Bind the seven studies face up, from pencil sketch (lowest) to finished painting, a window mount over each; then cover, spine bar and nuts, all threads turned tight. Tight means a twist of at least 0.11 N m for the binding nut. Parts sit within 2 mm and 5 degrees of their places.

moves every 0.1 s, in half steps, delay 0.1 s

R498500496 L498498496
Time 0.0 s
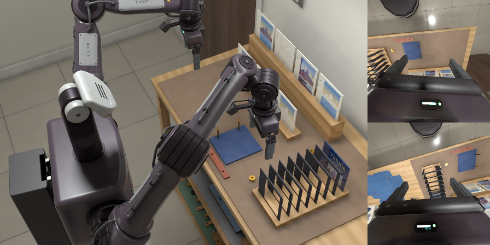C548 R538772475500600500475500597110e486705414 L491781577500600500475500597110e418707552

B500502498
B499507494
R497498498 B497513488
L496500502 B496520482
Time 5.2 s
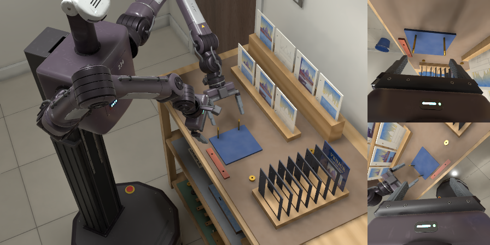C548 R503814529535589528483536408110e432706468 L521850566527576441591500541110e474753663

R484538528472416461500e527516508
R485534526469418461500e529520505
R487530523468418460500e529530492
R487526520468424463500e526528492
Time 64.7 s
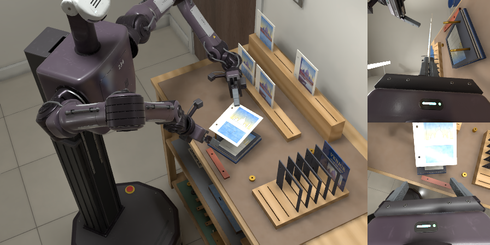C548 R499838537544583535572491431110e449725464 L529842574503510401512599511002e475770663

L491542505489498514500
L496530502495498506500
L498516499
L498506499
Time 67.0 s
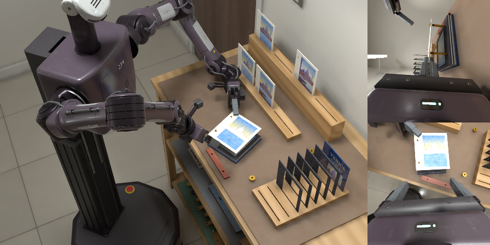C548 R499838537544583535572491431110e449725464 L529855575502507400499600507002e477785658

L498520499512500504500
L498518499512500504500
L498510499
L498502499502500501500
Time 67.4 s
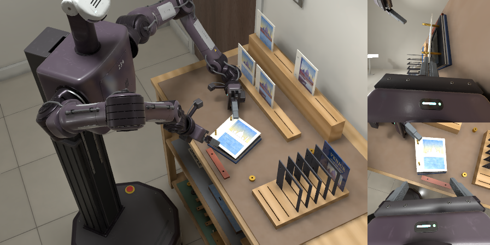C548 R499838537544583535572491431110e449725464 L529859575502514401496599514002e478784658

hold
hold
L497496500500500500528
hold
hold
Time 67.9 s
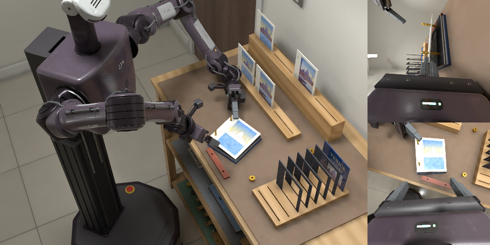C548 R499838537544583535572491431110e449725464 L529860575502515401495599515002e478783658

hold
hold
hold
L497498513506500499500
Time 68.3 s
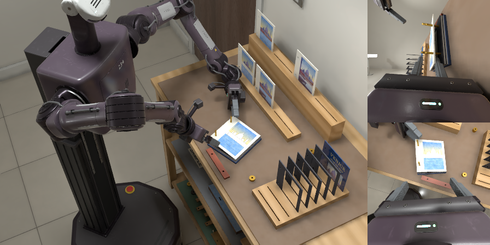C548 R499838537544583535572491431110e449725464 L529860575502515401495599514030e478783658

L496498538513500500500
L496494558517500501500
L494490566520502500500
L499482540521502493500
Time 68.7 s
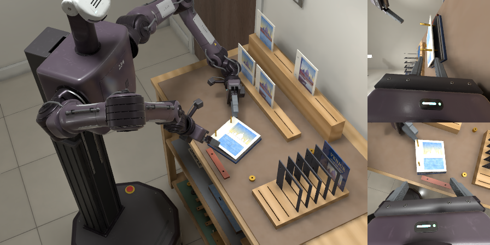C548 R499838537544583535572491431110e449725464 L529860581502521402495598521030e477777661

L505472491519504479500
L508464453518506471500
L513456437517508468500
L516454431517508468500
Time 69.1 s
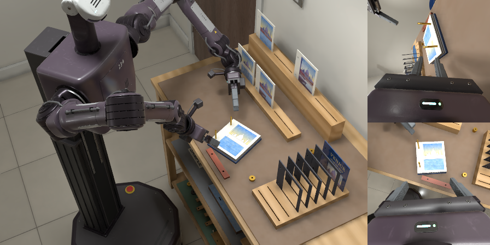C548 R499838537544583535572491431110e449725464 L530854583503536407508593536030e475767663

L518452428517508468500
L521452428517510468500
L523454424516510469500
L526456424518510471500
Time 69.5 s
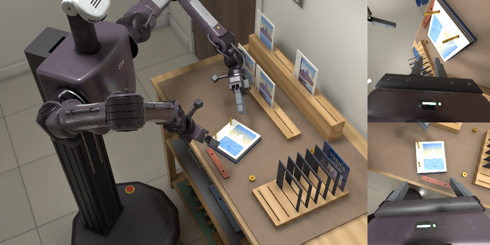C548 R499838537544583535572491431110e449725464 L535844568507547412533582546030e475765663

L527458422518512471500
L529460421518514471500e546538467
L529464421516514472500
L531466421516514472500
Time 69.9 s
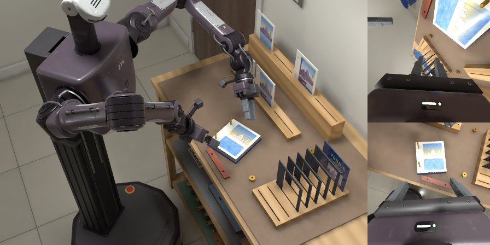C548 R499838537544583535572491431110e449725464 L541835550511556418554566552030e481772659

L530472419518514471500
L528474418518514471500
L528476418516514472500
L528480418518514471500
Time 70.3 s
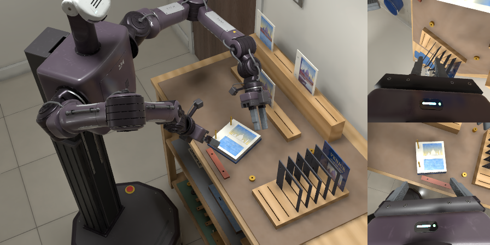C548 R499838537544583535572491431110e449725464 L548830535515562423570548552030e494779646

L525484418518514471500
L525486418518514471500e548498416
L523490422516512469500e541492418
L520494435515510471500
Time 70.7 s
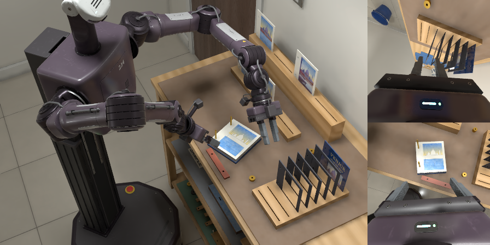C548 R499838537544583535572491431110e449725464 L555826515522569431585521548030e505781629

L517500455513508477500
L512502474508506483500
L503500490
L498498499501500498500
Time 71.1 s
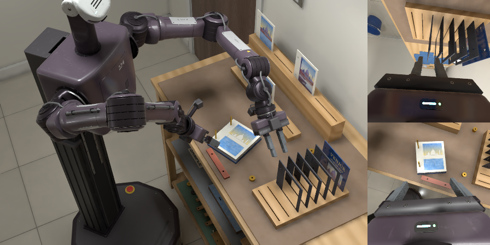C548 R499838537544583535572491431110e449725465 L560826504529571436591501542030e510780618

hold
L496498499
L499512492500500500486
L506538479
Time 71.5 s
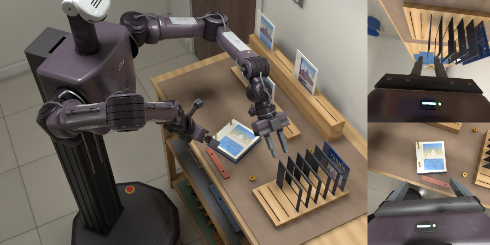C548 R499838537544583535572491431110e449725465 L560826504530571436591500542030e510780617

L510552475
L506544479
L501526488
L497510498
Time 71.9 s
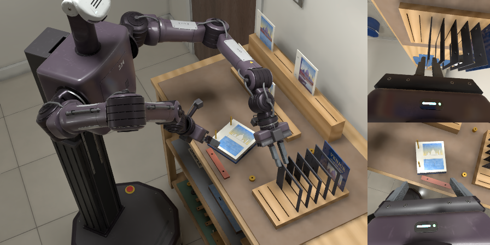C548 R499838537544583535572491431110e449725464 L562835499530571436591500542016e510784612

hold
hold
hold
L498498499500500500484
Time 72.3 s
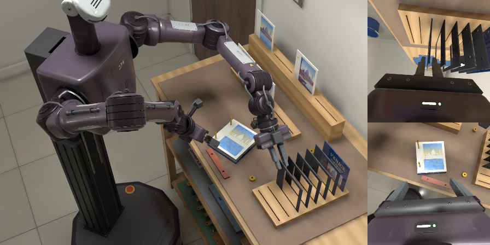C548 R499838537544583535572491431110e449725465 L562837499530571436591500542016e510784612

hold
hold
hold
hold
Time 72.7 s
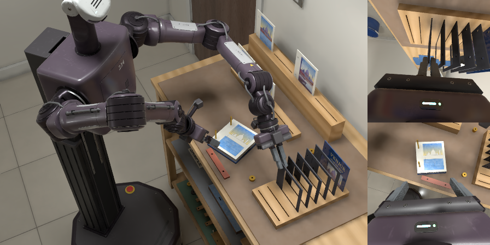C548 R499838537544583535572491431110e449725465 L562837499530571436591500542003e510784612

hold
L497488500
L497472500
L498454499
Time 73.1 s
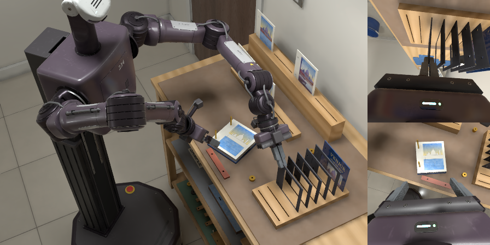C548 R499838537544583535572491431110e449725465 L562835499530571436591500542002e510784612

L496444499
L491450508495498506500e504480508
L482470524487496517500
L474488540479494527500
